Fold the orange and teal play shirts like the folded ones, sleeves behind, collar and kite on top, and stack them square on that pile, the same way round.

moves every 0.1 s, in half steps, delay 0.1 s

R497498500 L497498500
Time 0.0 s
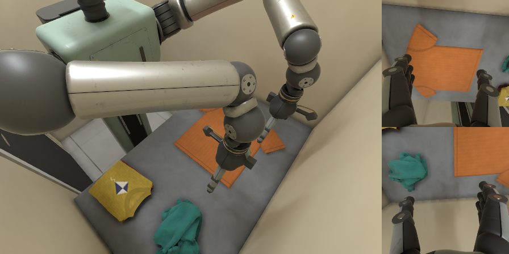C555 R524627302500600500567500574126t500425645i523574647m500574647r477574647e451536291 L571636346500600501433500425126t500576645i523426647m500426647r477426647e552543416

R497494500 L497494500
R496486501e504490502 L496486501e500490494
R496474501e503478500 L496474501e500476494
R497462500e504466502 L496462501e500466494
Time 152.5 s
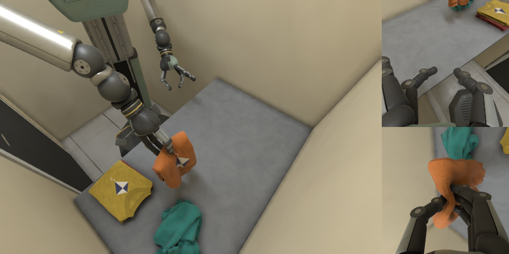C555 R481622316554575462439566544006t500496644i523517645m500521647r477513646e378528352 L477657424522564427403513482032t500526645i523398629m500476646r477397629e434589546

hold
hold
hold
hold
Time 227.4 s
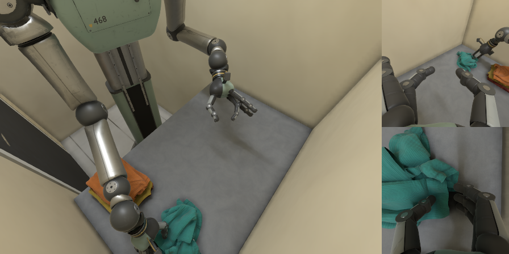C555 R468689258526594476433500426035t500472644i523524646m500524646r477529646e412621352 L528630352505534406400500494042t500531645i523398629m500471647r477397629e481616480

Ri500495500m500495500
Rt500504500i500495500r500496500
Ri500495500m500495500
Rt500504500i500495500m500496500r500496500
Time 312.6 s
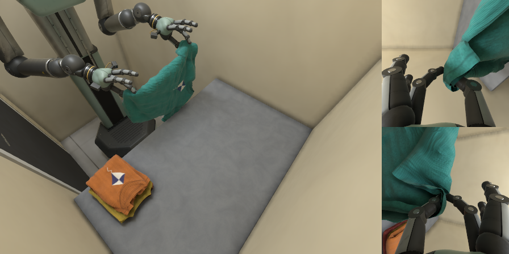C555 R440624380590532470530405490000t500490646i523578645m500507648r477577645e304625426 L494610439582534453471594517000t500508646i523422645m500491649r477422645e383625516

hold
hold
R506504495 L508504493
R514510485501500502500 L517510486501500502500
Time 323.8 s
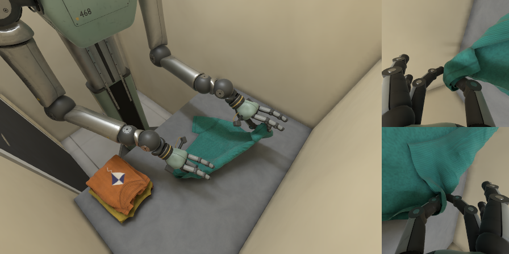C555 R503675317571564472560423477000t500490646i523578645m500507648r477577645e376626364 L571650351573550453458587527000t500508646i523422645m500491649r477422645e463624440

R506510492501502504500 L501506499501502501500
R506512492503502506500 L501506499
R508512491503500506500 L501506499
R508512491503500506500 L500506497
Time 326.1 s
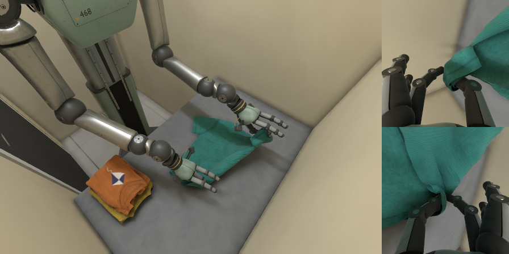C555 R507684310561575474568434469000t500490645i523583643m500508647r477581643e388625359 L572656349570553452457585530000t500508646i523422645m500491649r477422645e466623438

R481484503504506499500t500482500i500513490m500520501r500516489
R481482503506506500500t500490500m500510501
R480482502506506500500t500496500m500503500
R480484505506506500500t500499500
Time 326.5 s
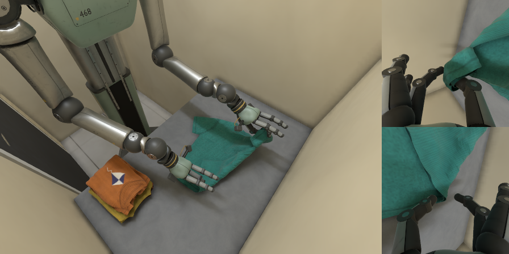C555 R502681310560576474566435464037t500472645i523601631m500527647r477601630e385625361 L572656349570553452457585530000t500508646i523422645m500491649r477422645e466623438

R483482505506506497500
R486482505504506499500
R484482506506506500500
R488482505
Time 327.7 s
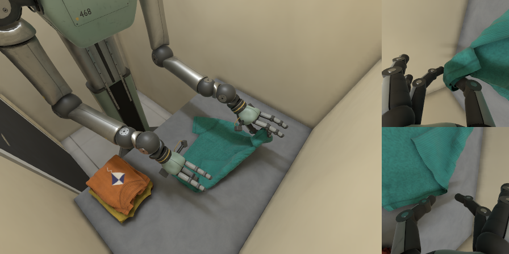C555 R497674312558578476561439450038t500471645i523602629m500527646r477602629e382626367 L572656349570553452457585530000t500508646i523422645m500491649r477422645e466623438

R502478520517520501500
R502480523518522502500
R503478524520524501500
R503478524521524500500
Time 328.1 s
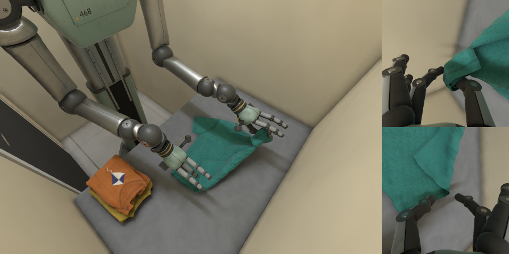C555 R497670317554581477553447434038t500471645i523602629m500527646r477602629e385626372 L572656349570553452457585530000t500508646i523422645m500491649r477422645e466623438

R503480524521524500500
R504484526523526501500
R506488527524528500500
R507492526524528500500
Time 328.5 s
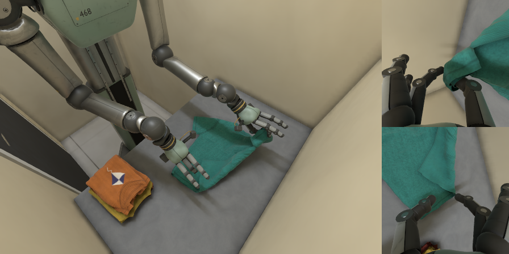C555 R498666322550585482538460417038t500471645i523602629m500527646r477602629e390626377 L572656349570553452457585530000t500508646i523422645m500491649r477422645e466623438

R507496523523528501500
R509496525520530501500
R509498525518530500500
R507500523517530501500
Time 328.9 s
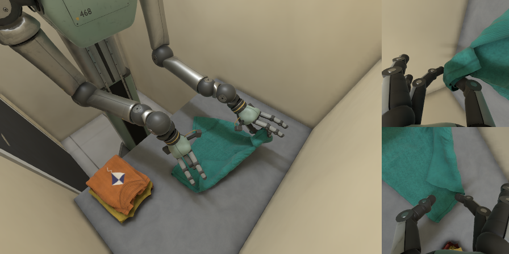C555 R500666327546588485518475405038t500471645i523602629m500527646r477602629e395625380 L572656349570553452457585530000t500508646i523422645m500491649r477422645e466623438

R509500522518528502500e515498489
R509502522517528501500e512498487
R510502520517526501500e510498491
R509504519516524499500e512498492
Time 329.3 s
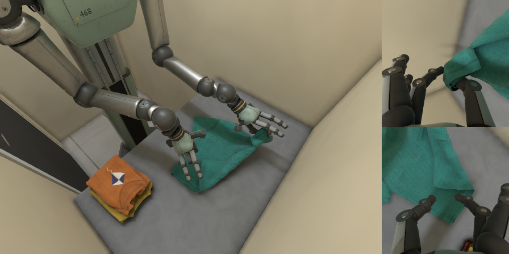C555 R502666332542590488497488401038t500471645i523602629m500527646r477602629e397625379 L572656349570553452457585530000t500508646i523422645m500491649r477422645e466623438

R508504517514524501500e510498493
R508506517514522501500e512498495
R508506515511518501500e510498496
R504502507506510500500
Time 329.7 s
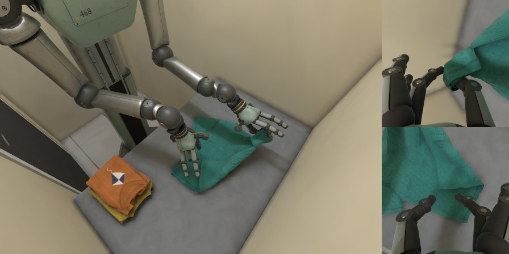C555 R504668336540591490480498402038t500471645i523602629m500527646r477602629e399625377 L572656349570553452457585530000t500508646i523422645m500491649r477422645e466623438

R500498503
hold
hold
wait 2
Re498500491
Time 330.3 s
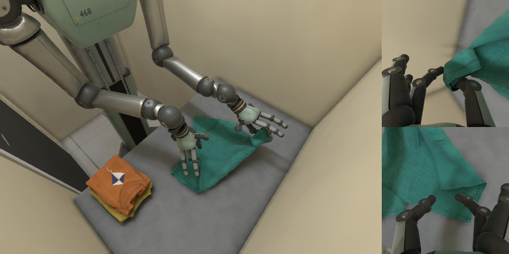C555 R505668336540591491477500403038t500471645i523602629m500527646r477602629e399624377 L572656349570553452457585530000t500508646i523422645m500491649r477422645e466623438

hold
R501502499t500503500m500497500e501500489
R509510498500498500500t500502500e510498491
R513520496501496501500t500507498i500497503m500490497r500497503e520496495
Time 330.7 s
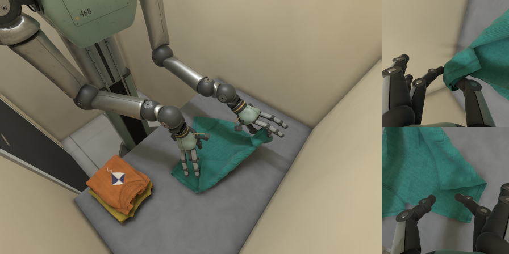C555 R505668336540591491478500403037t500471645i523602629m500527646r477602629e398625375 L572656349570553452457585530000t500508646i523422645m500491649r477422645e466623438

R519524497501494504500t500502500i500501500m500499500r500501500e526494493
R520526495501492504500t500504499i500499501m500495499r500500501e528494486
R519528494500492503500t500499501i500501499m500503502r500501499e524492481
R517530495500494503500m500502501e523492477
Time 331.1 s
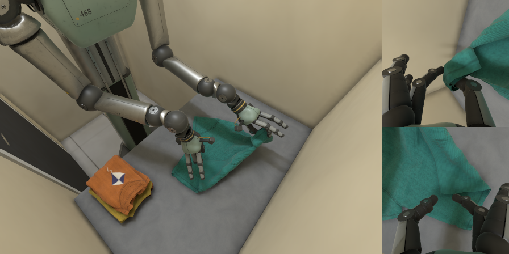C555 R509674335538592493482500402028t500475644i523602630m500521646r477602630e403624373 L572656349570553452457585530000t500508646i523422645m500491649r477422645e466623438

R516532497500494503500t500499501e523492477
R514532495501494501500e524492479
R514532495501496501500e524490476
R511528498500498503500e520490477
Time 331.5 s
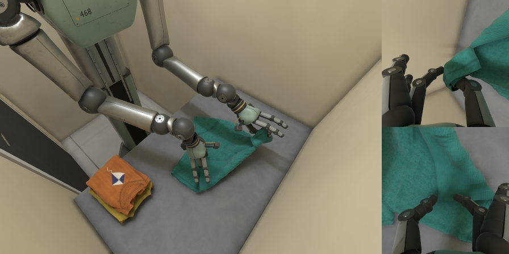C555 R513681334536593495487500401030t500475645i523601631m500523647r477602629e407622368 L572656349570553452457585530000t500508646i523422645m500491649r477422645e466623438

R509526498500498503500e519492483
R504518499e515494489
R503506500
R499500501
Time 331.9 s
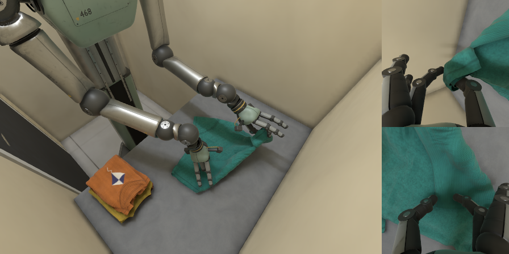C555 R516687333534594496488500401030t500475645i523601631m500523647r477603629e411620365 L572656349570553452457585530000t500508646i523422645m500491649r477422645e466623438

hold
hold
hold
R500502497
R500506494
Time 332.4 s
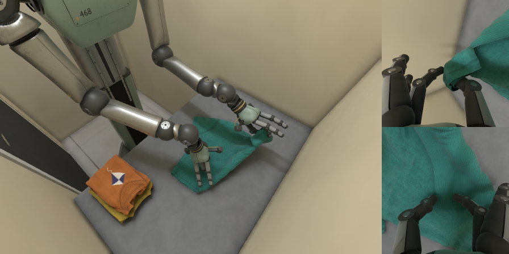C555 R516687333534594496488500401030t500475645i523601631m500523647r477603629e411620365 L572656349570553452457585530000t500508646i523422645m500491649r477422645e466623438

R500506494
R500504494
R499502496
hold
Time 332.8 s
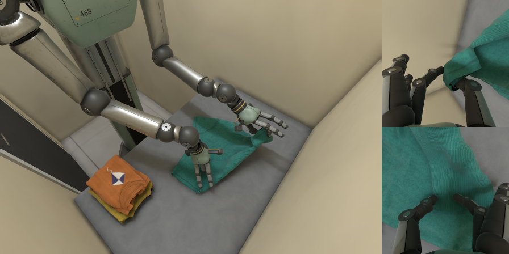C555 R516689332534594496488500401030t500475645i523601631m500523647r477603629e412620364 L572656349570553452457585530000t500508646i523422645m500491649r477422645e466623438

hold
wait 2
R499500501
R499504501
R499506501
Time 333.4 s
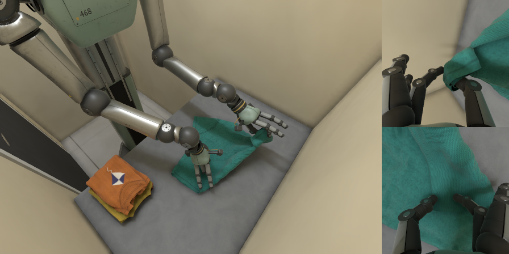C555 R516689332534594496488500401030t500475645i523601631m500523647r477603629e412620364 L572656349570553452457585530000t500508646i523422645m500491649r477422645e466623438

R499506501
R499504501
R497506503
hold
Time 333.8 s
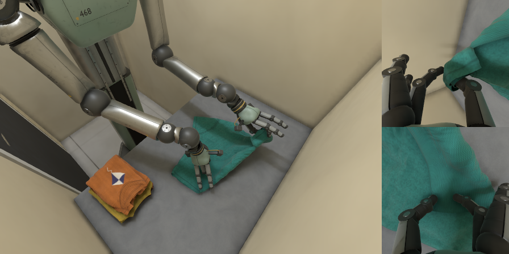C555 R516690332534594496488500401030t500475645i523601631m500523646r477603629e412620364 L572656349570553452457585530000t500508646i523422645m500491649r477422645e466623438

Rm500501501
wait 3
Rt500503500m500498500
Rt500505500m500496500
hold
Rt500505500m500496500
Rt500505500m500495500
Rt500506500
Rt500506500m500495500
Rt500506500m500495500
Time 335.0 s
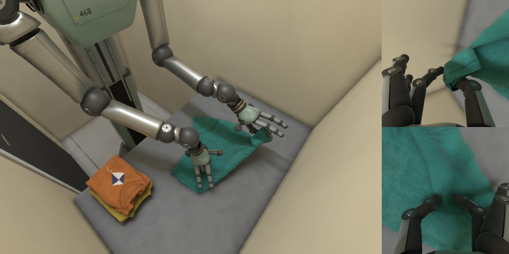C555 R516690332535594495488500401021t500481645i523601631m500520647r477603629e412620364 L572656349570553452457585530000t500508646i523422645m500491649r477422645e466623438

Rt500506500m500495500
Rt500506500m500495500
Rt500506500m500494500
R496506501t500507499
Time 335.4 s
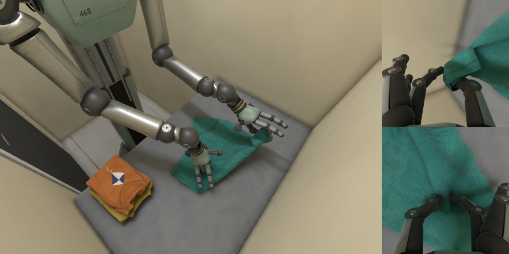C555 R516690332535594495488500401014t500486646i523601631m500518647r477603629e412620364 L572656349570553452457585530000t500508646i523422645m500491649r477422645e466623438

Rt500507499m500494499
Rt500507499m500498499
hold
Rt500506500
R497504503t500506500m500499500
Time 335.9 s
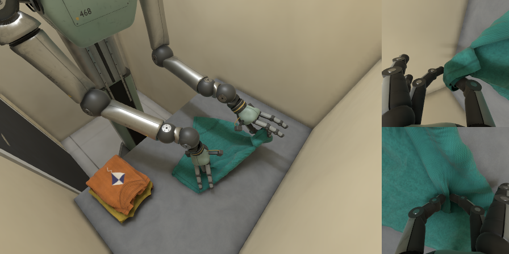C555 R516690331535594495488500401006t500492645i523601631m500516647r477603629e412620364 L572656349570553452457585530000t500508646i523422645m500491649r477422645e466623438

Rt500502499m500496499
R496506501t500507496i500500499m500488496r500497503
Rt500511494i500497503m500481493r500494505
Rt500513493i500494505m500480491r500494505
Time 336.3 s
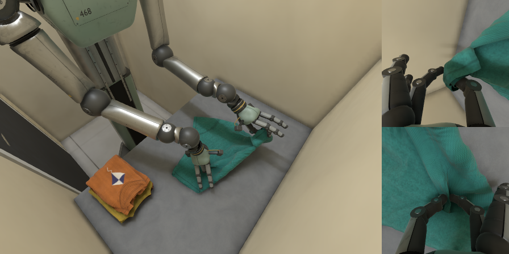C555 R516690332535594496488500401001t500495645i523600632m500514646r477602630e412620364 L572656349570553452457585530000t500508646i523422645m500491649r477422645e466623438

Rt500512494i500493505m500481492r500494505
R496506501i500493505r500494505
Ri500494504r500494505
Ri500493504r500494505
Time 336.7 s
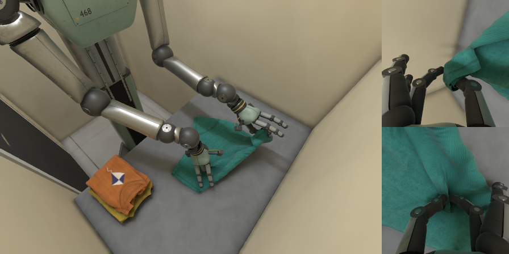C555 R516690332535594496488500401000t500496645i523592638m500513646r477595636e412620364 L572656349570553452457585530000t500508646i523422645m500491649r477422645e466623438

Ri500494504
Ri500494504
Ri500495503
Ri500498501r500498501
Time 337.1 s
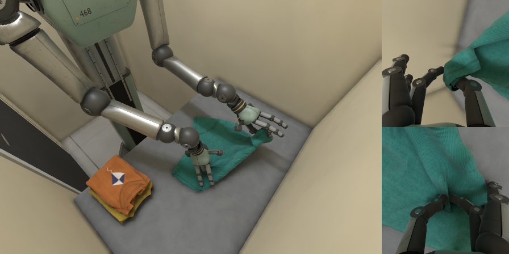C555 R516690332535594495488499401000t500496645i523585642m500513646r477590639e412620364 L572656349570553452457585530000t500508646i523422645m500491649r477422645e466623438

hold
Ri500499500
hold
Ri500498501
Ri500497501
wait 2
Ri500498501
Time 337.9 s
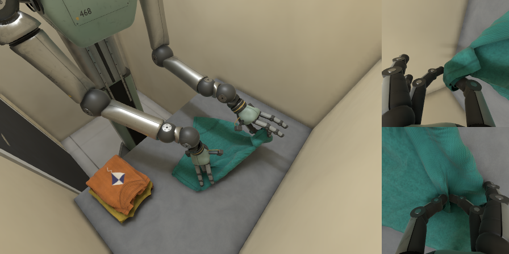C555 R516690332534594495488499401000t500496645i523579645m500513646r477588640e412620364 L572656349570553452457585530000t500508646i523422645m500491649r477422645e466623438

hold
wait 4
R497484497500494497500
R498460491497490494500
R501448486495488494500
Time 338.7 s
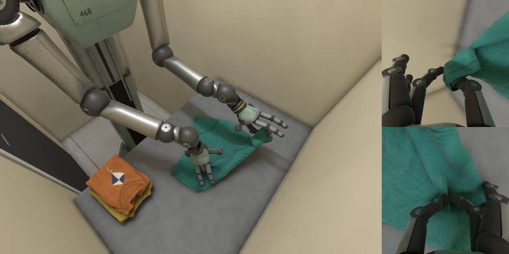C555 R516688331536593495491498400000t500496645i523578645m500513646r477586642e411620364 L572656349570553452457585530000t500508646i523422645m500491649r477422645e466623438

R499448484492488494500
R501458480489484494500
R503472476485482495500
R505476469482480495500
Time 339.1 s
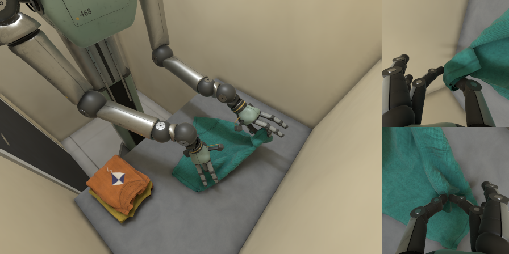C555 R517678327540591493501491400000t500496645i523578645m500513646r477584643e409621363 L572656349570553452457585530000t500508646i523422645m500491649r477422645e466623438

R503478465482478495500
R504480462480476496500
R504482459479476495500
R504486456479476495500
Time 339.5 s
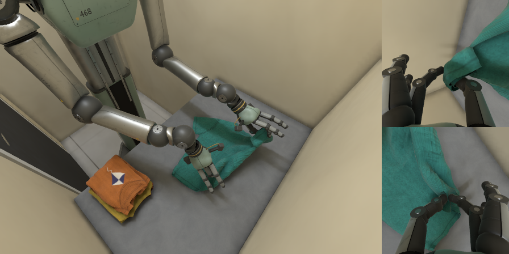C555 R518674319545588487517477404000t500496645i523578645m500513646r477584643e407620356 L572656349570553452457585530000t500508646i523422645m500491649r477422645e466623438

R505488455479476495500
R508492458480478496500
R509496459479478497500
R512502460477478499500
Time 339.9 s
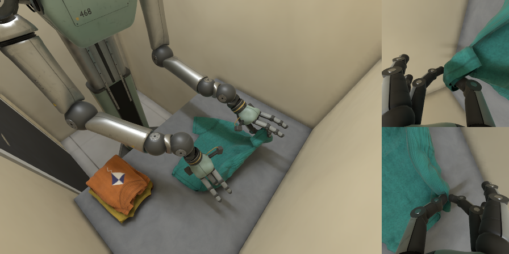C555 R520672309551584481532462414000t500496645i523578645m500513646r477584643e405619348 L572656349570553452457585530000t500508646i523422645m500491649r477422645e466623438

R513506464476480500500
R515510465474480501500
R513514467476482503500
R513518467479482503500
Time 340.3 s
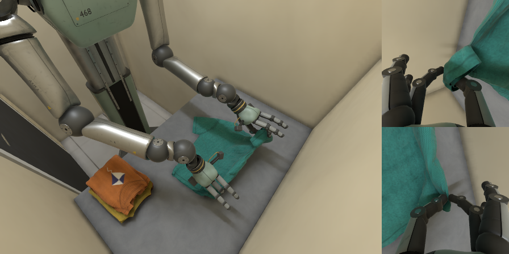C555 R524674300553581474545447428000t500496645i523578645m500513646r477584643e406615340 L572656349570553452457585530000t500508646i523422645m500491649r477422645e466623438

R515522468479482503500
R514522471480484502500
R514522474482486500500
R513522478482486500500
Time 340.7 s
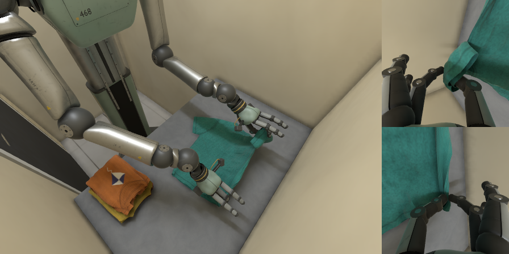C555 R527679293555578469555439443000t500496645i523578645m500513646r477584643e410611335 L572656349570553452457585530000t500508646i523422645m500491649r477422645e466623438

R511520482484488501500
R505510488
hold
R499498501499500501500
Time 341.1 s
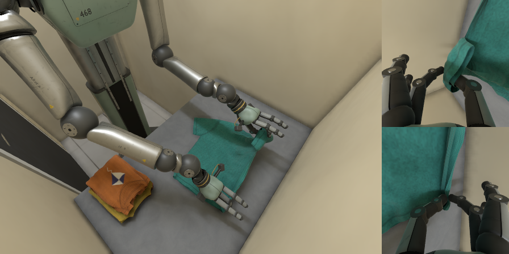C555 R529682290557575466558434452000t500496645i523578645m500513646r477584643e414608333 L572656349570553452457585530000t500508646i523422645m500491649r477422645e466623438

R497498503
hold
hold
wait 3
R497498503 L491500508501500501500
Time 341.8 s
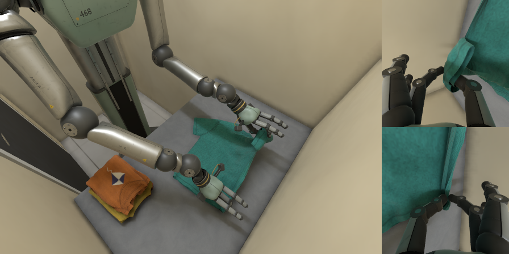C555 R529682290556575466559434453000t500496645i523578645m500513646r477584643e414608333 L572656349570553452457585530000t500508646i523422645m500491649r477422645e466623438

R497500505 L482504516503500503500
R497500505 L478506520
R498500507 L477508523503502503500
R497500508 L476510524
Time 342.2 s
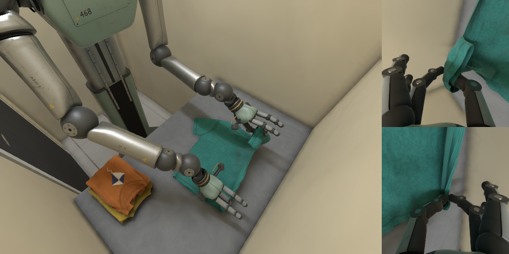C555 R529683290556575466559434453000t500496645i523578645m500513646r477584643e414608334 L569657352569554452455584531000t500508646i523422645m500491649r477422645e463624440

R495500507e503496495 L476514524501500504500
R496500504501500501500e502496493 L475514523501500504500
R496500504e504498499 L475516523503500503500
R495502507 L473520524504500504500
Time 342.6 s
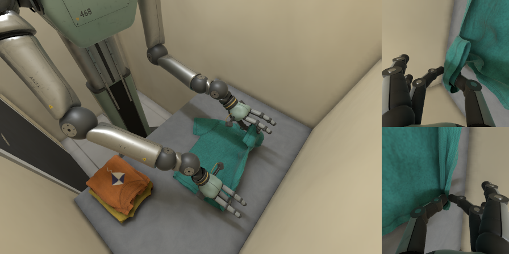C555 R529683291556576466559435452000t500496645i523578645m500513646r477584643e413608333 L563661357567557453453582533000t500508646i523422645m500491649r477422645e459625444

R495502507500500503500 L475520523504500504500
R494502505 L475522523504500504500
R494500505500500503500 L476522521503502506500
R493502504500500503500 L476526521503502506500
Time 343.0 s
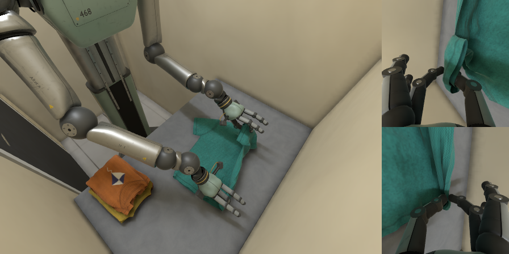C555 R528684292555577466560436452000t500496645i523578645m500513646r477584643e413609333 L558665361565561454450579535000t500508646i523422645m500491649r477422645e455626448

R494500505500498503500 L478526520504500504500
R494502505500498503500 L479526519504500504500
R496502504500500503500 L482526516504500504500
R496502504 L484526515504502504500
